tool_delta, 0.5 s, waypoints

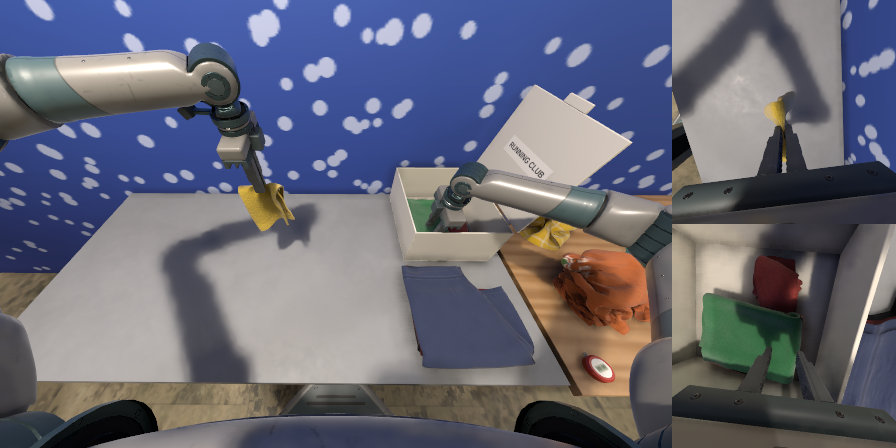R 334 606 499, 0 98 17, 0 17 -98, 44. L -196 371 454, 0 99 14, -1 -14 99, 7. Base. Head 0 49. Camera 692, 0 75 66, 100 0 0

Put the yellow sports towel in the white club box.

R500505487489500500500 L500500500500500500497 B500500500 E500500
